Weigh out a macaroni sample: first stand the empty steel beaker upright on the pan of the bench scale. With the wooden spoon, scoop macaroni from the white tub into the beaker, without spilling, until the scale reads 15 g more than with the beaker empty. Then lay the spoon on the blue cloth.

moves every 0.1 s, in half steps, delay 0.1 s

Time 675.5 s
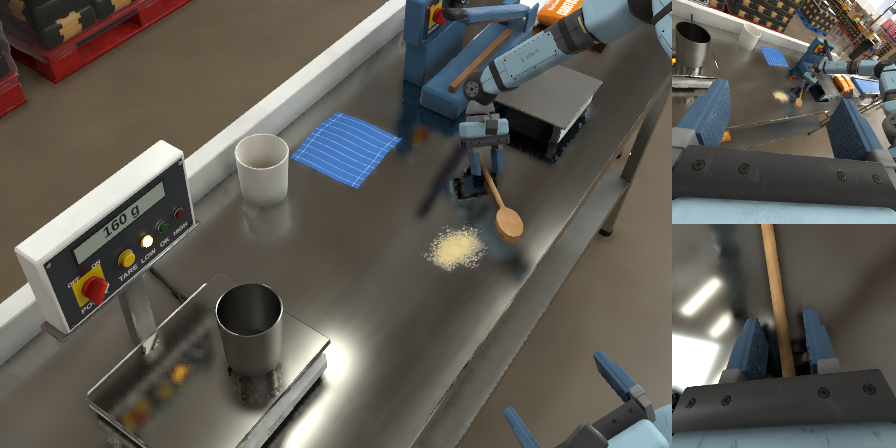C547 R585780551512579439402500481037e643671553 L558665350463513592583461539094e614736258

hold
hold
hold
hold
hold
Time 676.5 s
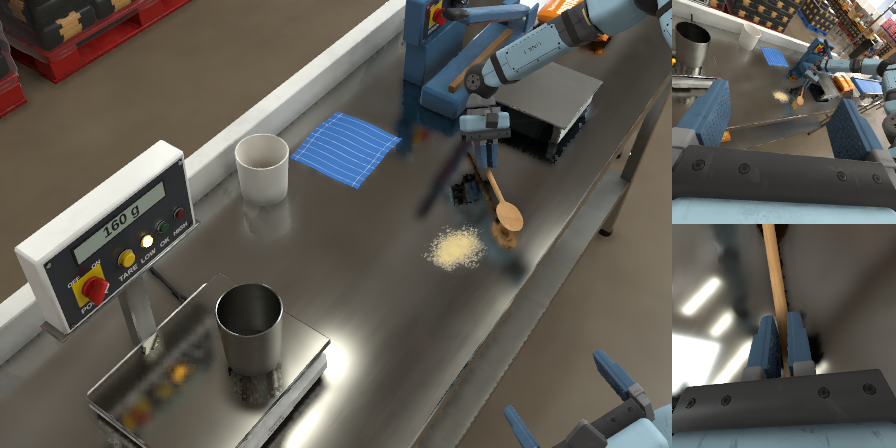C547 R584775551511579440402500481011e645668553 L558665350463513592583461539094e614736258

R433430466513518504500
R426434462513520504500
R423434462516520504500
R423434462516520504500
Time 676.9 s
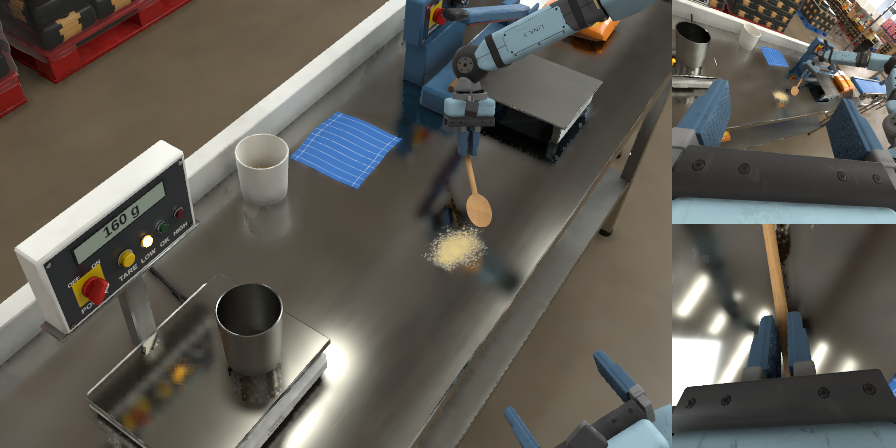C547 R568758543501586449400499496011e647660552 L558665350463513592583461539094e614736258

R422434469516522504500
R418436479517524505500
R412442496520526502500
R408450514521526501500
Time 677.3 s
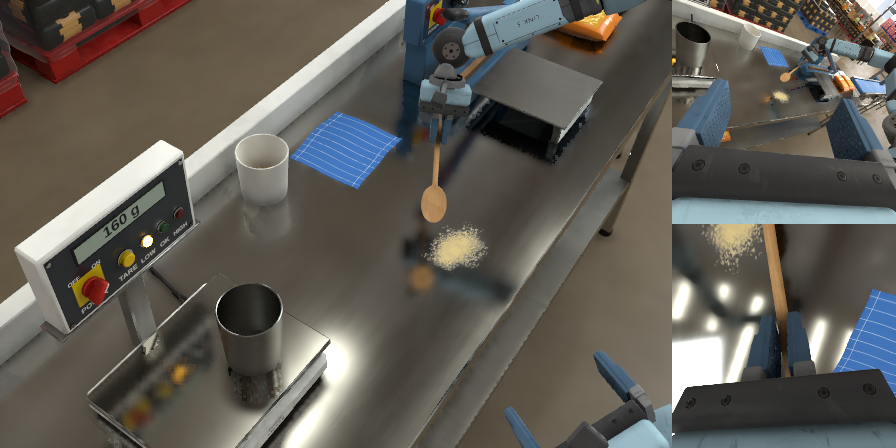C547 R551744537491592462401495512011e646659552 L558665350463513592583461539094e614736258

R406456526523526500500
R409458531523526500500
R419462533520526497500
R428468531518524495500e432646470
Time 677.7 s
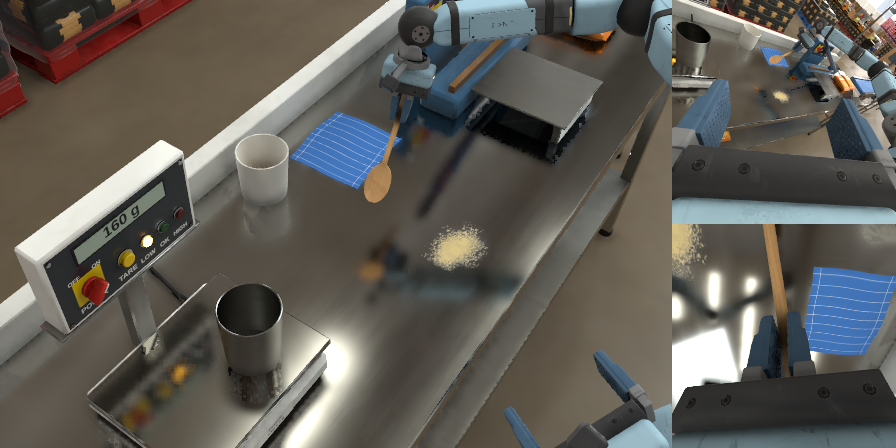C547 R531734543486597480405493531011e638677552 L558665350463513592583461539094e614736258

R433470527518522495500
R430468524518522493500
R427464524518522493500
R421462527520524494500
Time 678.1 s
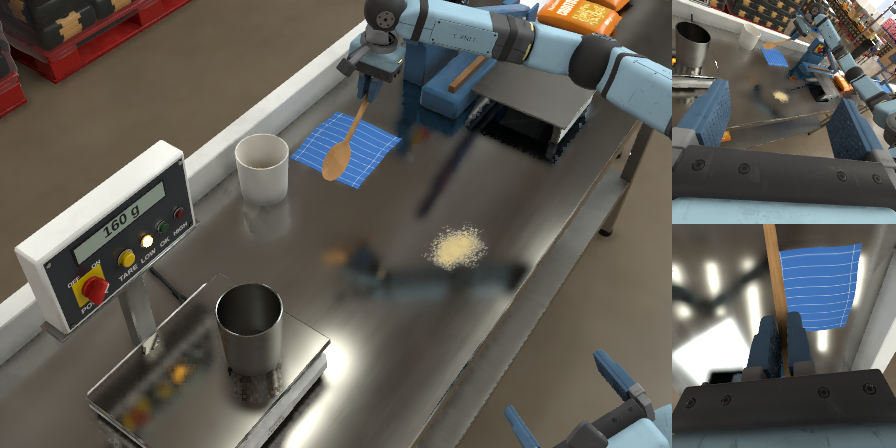C547 R515726550488599494412492547011e621701544 L558665350463513592583461539094e614736258

R416460530521524493500
R416458530522524491500
R417458528524524492500
R431462523520520494500
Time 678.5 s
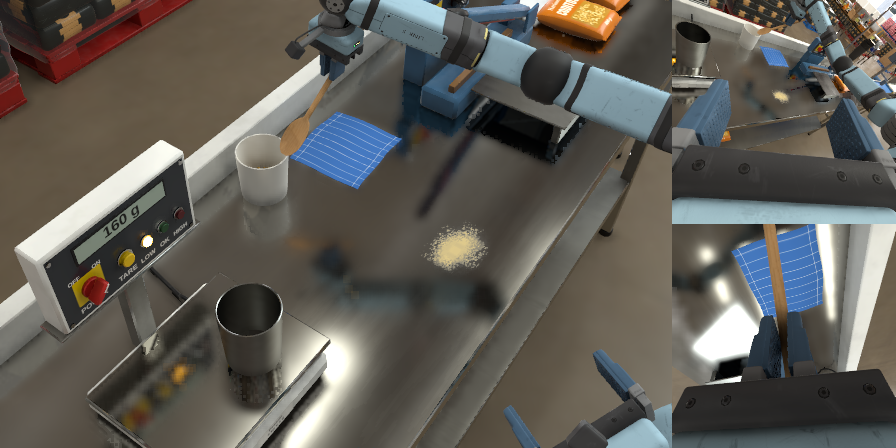C547 R498718557495599511422490562011e597699530 L557665350463513592583461539094e614736258

R451472516514514497500
R473484510508506500500
R492494506
hold
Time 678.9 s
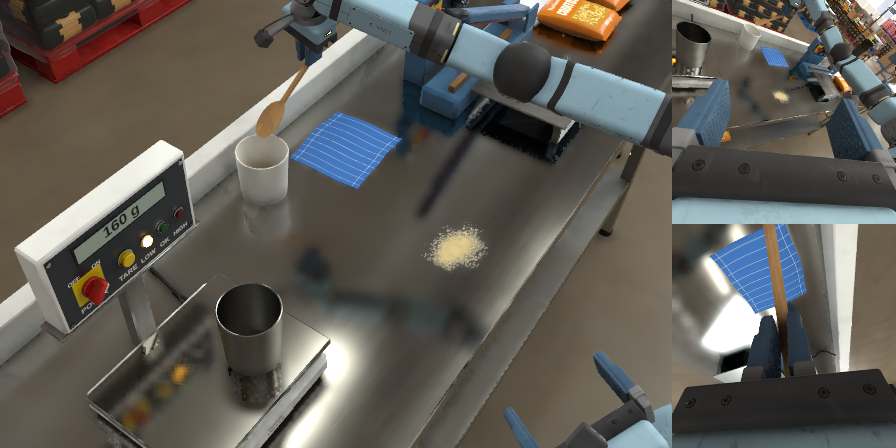C547 R489713560499598520428486568011e581689517 L558665350463513592583461539094e614736258

R500500500500500500500
hold
hold
R496510493506500497500
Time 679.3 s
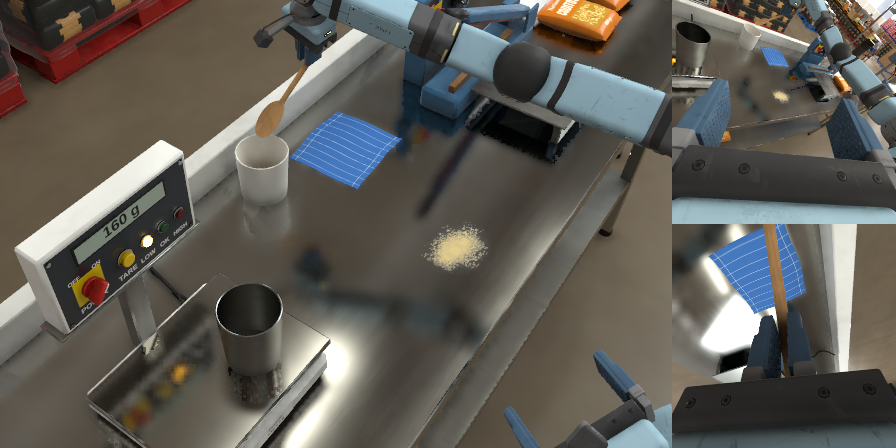C547 R488713560499598520428486568011e581689517 L558665350463513592583461539094e614736258

R490524485513500493500
R481544471520500488500
R475558462525500485500e478508471
R477564464525498485500e477506469
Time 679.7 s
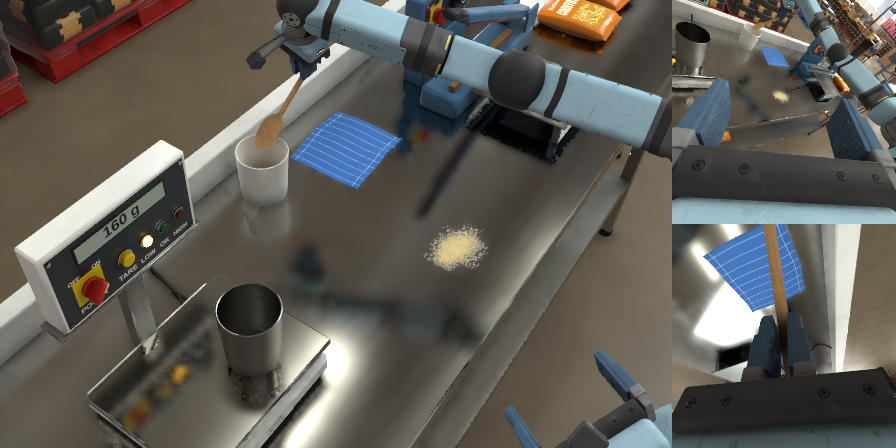C547 R486720555505595531427483566011e579691514 L558665350463513592583461539094e614736258

R484560473518500490500e481516468
R490556479513500493500
R493552485510500496500
R490542485508500497500
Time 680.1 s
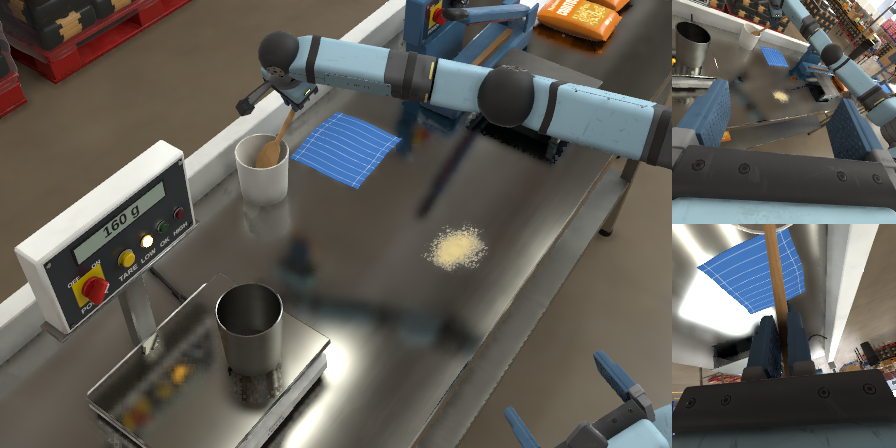C547 R482733550513589543425480563011e574694507 L558665350463513592583461539094e613737258

R488532483e488502478
R493524485500500500500
R496522490492500503500
R499518499485500507500
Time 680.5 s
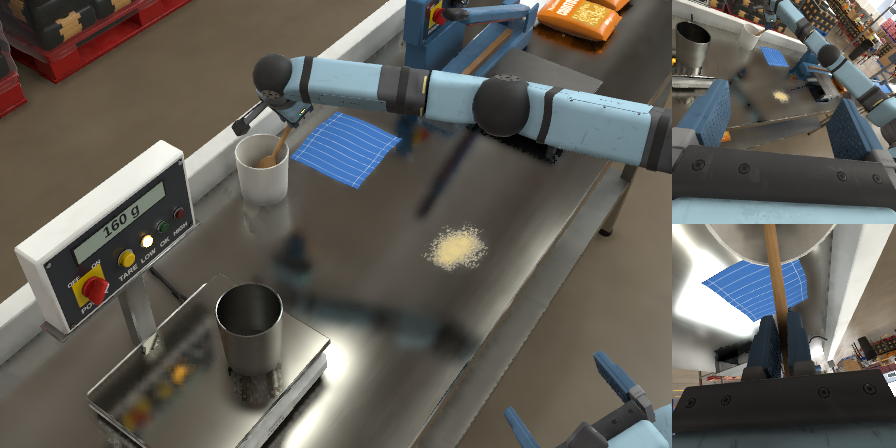C547 R480740546513588545425479563011e572695503 L558665350463513592583461539094e614736258

R501512504480500512500
R506504508478498512500
R507496513478498512500
R515494520478502515500
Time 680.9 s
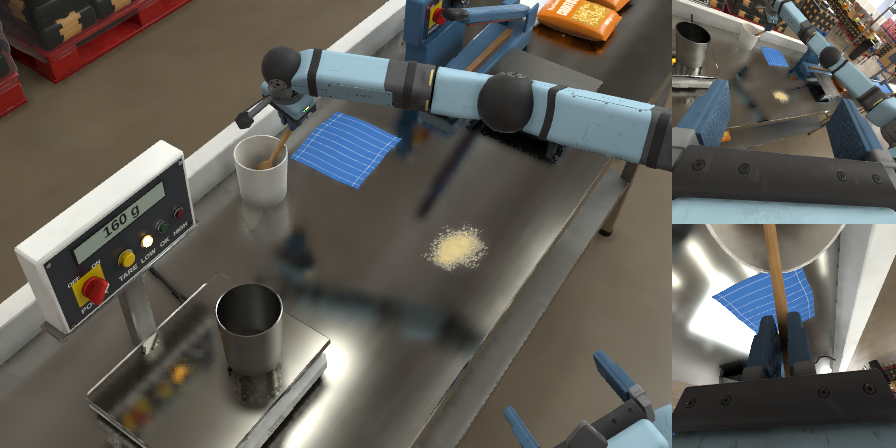C547 R481742547507594534426482565011e575697507 L558665350463513592583461539094e614736258

R519492524475502517500
R523494525472504520500
R526498522471506522500
R526504519472508523500
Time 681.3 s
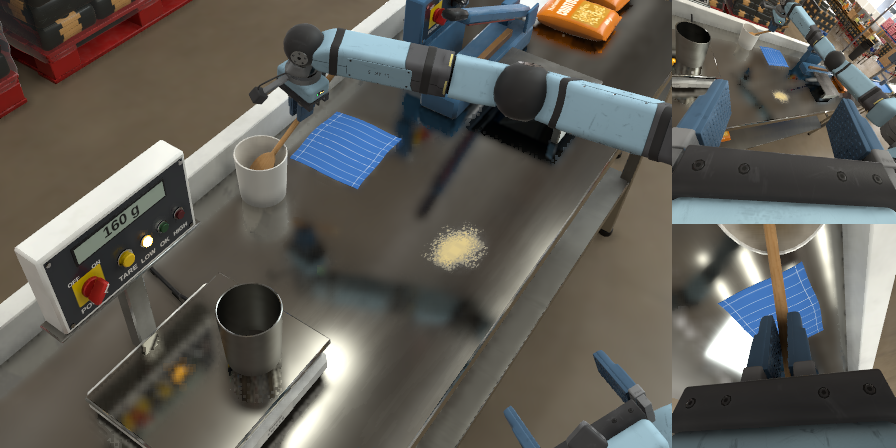C547 R485741552493599513430486570011e583699518 L558665350463513592583461539094e614736258

R524508515472508523500
R524512512471508522500
R524516512471510522500
R524518515472510523500
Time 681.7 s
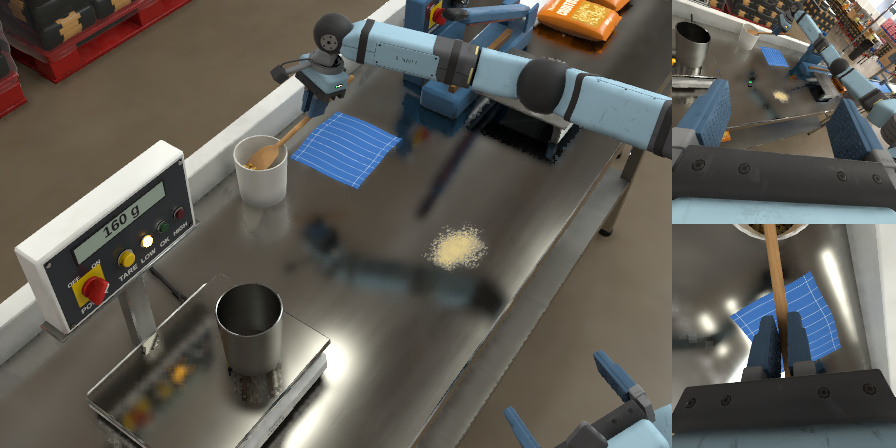C547 R491743556476597493437490577011e596703528 L558665350463513592583461539094e614736258

R524518518472508523500
R524520518475506526500
R521524515481506531500
R516524510485506533500
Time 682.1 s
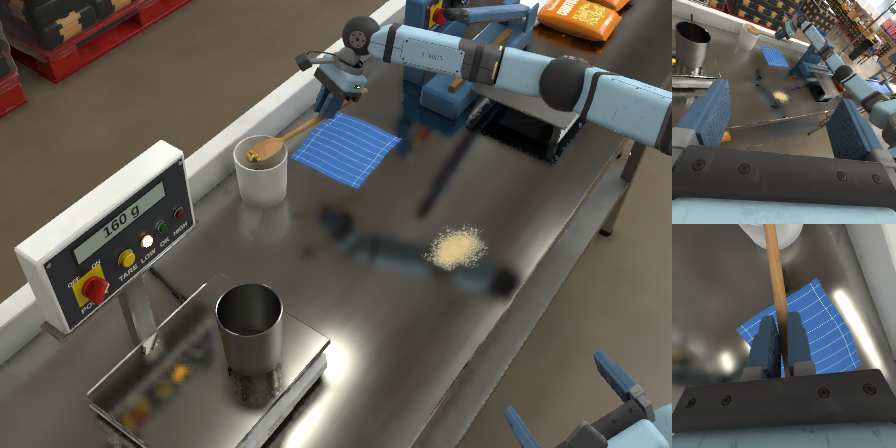C547 R496747559457587477443494582011e608708536 L558665350463513592583461539094e613736258

R511522503489506531500
R508518500492506526500
R506512500493504519500
R503506500496502510500
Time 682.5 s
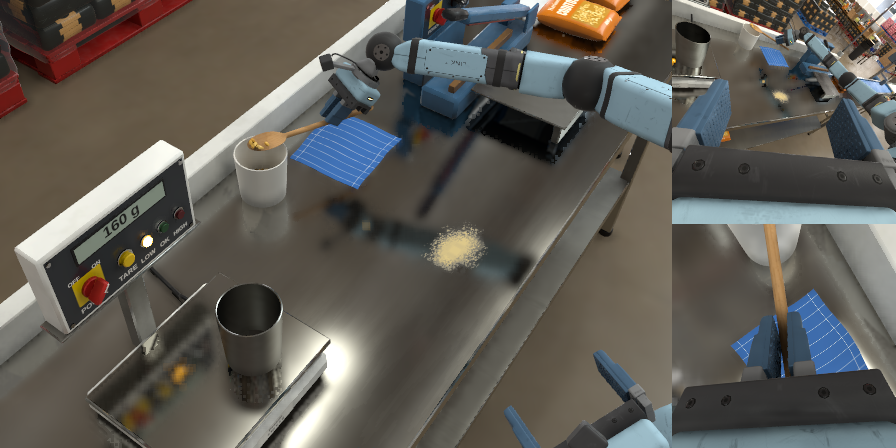C547 R498752560438574473449489585011e621711541 L558665350463513592583461539094e614736258

hold
hold
hold
hold
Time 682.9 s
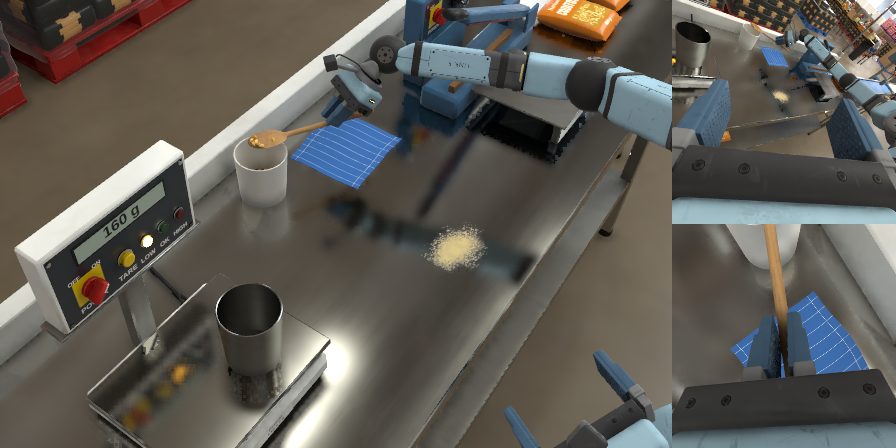C547 R498752560436572472450488586011e623712542 L558665350463513592583461539094e613736258

hold
hold
hold
hold
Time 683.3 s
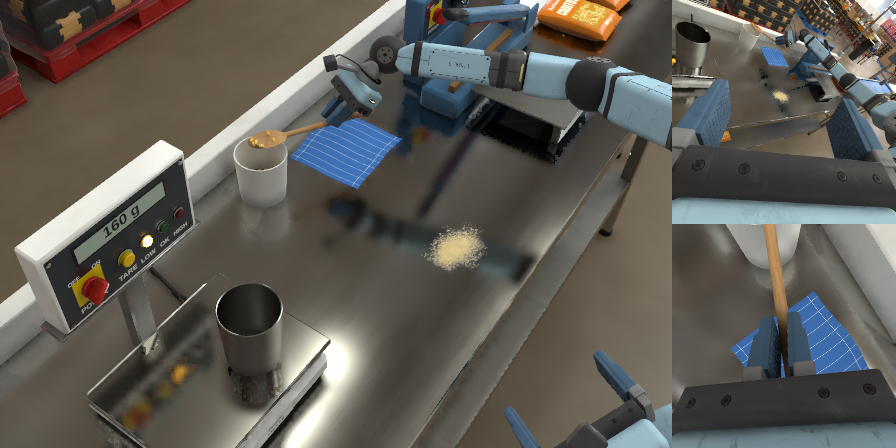C547 R498752560436572472450488586011e623712542 L558665350463513592583461539094e614736258

hold
hold
hold
hold
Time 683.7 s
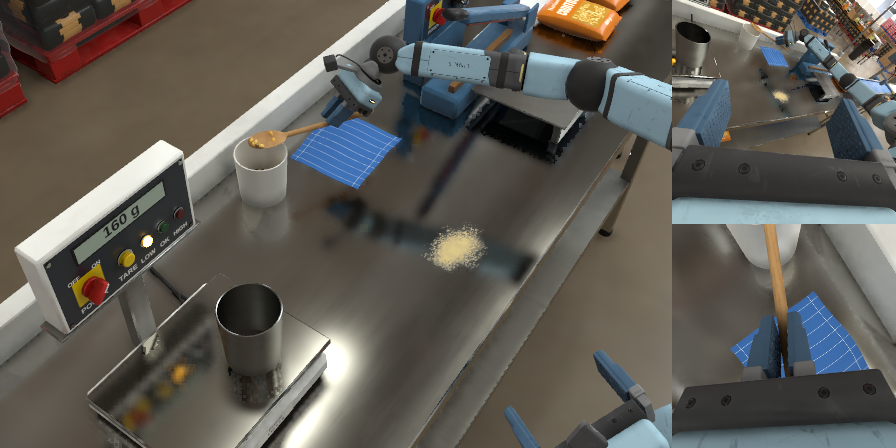C547 R498752560436572472450488586011e623712542 L558665350463513592583461539094e614736258

R502490480499500499500
R502478460496502499500
R506464445494502497500
R507456432491500495500
